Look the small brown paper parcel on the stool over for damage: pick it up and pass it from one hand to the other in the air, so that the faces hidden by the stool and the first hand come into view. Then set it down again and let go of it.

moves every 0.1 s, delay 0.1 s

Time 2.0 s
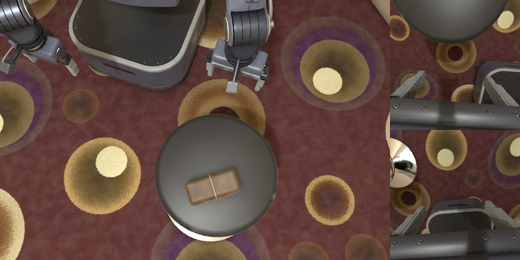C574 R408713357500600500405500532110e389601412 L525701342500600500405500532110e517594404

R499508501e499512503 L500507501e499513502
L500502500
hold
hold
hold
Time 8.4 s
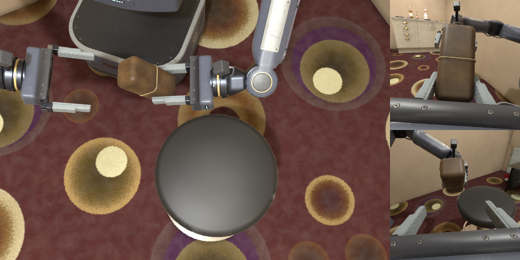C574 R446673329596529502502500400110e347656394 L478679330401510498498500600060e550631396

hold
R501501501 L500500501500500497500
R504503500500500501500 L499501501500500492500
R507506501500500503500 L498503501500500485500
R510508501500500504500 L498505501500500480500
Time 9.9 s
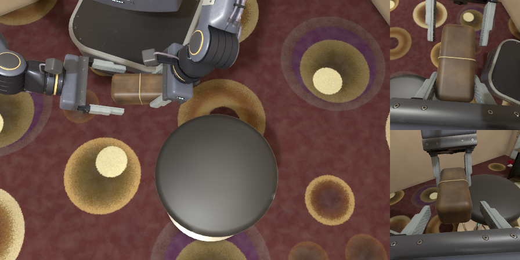C574 R462685329590544502502500400078e359654388 L478686330447585499498500600060e526604400

R502501501
L500499501
hold
hold
R500499501499501500493
R500499501499501500504
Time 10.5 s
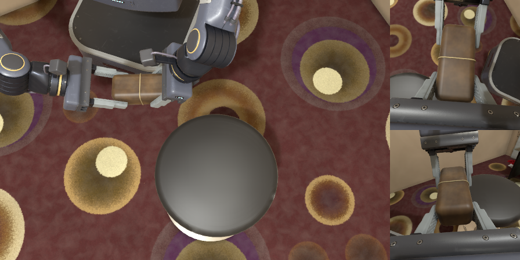C574 R462686329590544502502500400060e359654388 L478686330447585498498500600060e526604400

hold
hold
L499499501500500500516
hold
R500499500500500500500
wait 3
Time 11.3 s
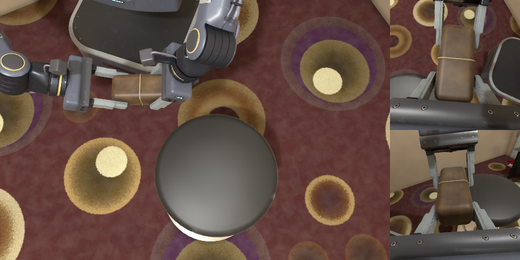C574 R462686329590544502502500400060e360654388 L478686330447585499498500600076e526604400

hold
hold
L502495501500500500534
L506489501
L513478502
L520467505500499500500
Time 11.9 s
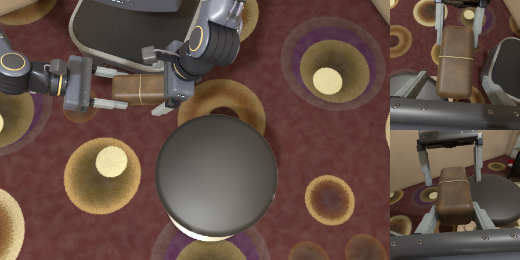C574 R462686329590544502502500400060e360654388 L481681330447585499498500600110e525602402

R500498501499501500500 L521464513500494500500
R499498500497503500500 L518469525500487500500
R499498498493506500500 L513476537500480500500
R498499495488512501500 L509483547500475500500
R498499493484516502500 L508487550500473500500
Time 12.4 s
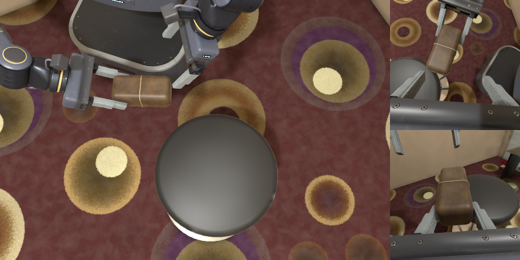C574 R462686328589545488492490401060e356651391 L489667345450585484470500595110e509590428

R498498493482518503500 L507488549500473500500
R498498494484516502500 L506491540500478500500e446497544
R498497497489511501500 L504494526501487500500
R498498498494506501500 L502497514501494500500
R500498499497502500500
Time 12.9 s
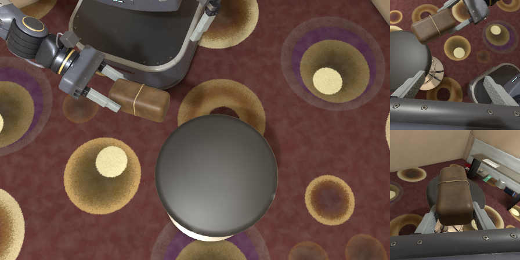C574 R461685325580541457470467411060e354639395 L492663362458585468440500580110e485587448

L500499502500500500500
hold
L500499501500500500500
hold
hold
hold
R500498501
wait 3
R506502496501503499500
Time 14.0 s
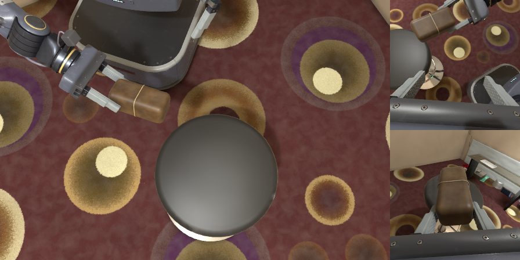C574 R462685325580541457470466411060e354639395 L492663363458585468440500580110e485587448

R515507490503507498500
R527515482505512496500
R537521474507517494500
R543525469509520492500
R544525468510521492500
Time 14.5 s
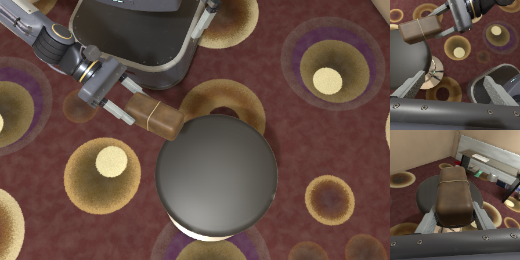C574 R475693315573541445450477417060e379636389 L492663363458585468440500580110e485587448

R544526468510522493500
R542525469509521493500
R537524473507518494500
R528522479505514495500
R519520487502508497500
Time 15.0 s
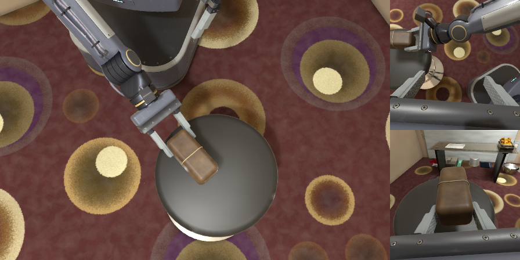C574 R497708299555544429421498438060e423644392 L492663363458585468440500580110e485587449

R509520493500503499500
R503520494500501499500
R502518496
R502514498
R501508499
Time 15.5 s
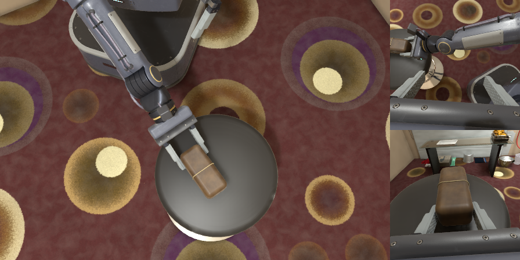C574 R501719295552544427419500442060e429655392 L492663363458585468440500580110e485587449

R500503500
hold
hold
R499500501500500500518
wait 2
R500500501
